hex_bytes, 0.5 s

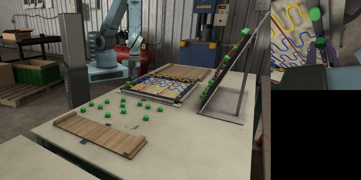R -4 310 1051, 0 100 -1, -85 0 53, 21. Base. Camera 375, 0 36 93, 100 0 0

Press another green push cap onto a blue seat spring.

7DD7F684C800800800FF4800800800
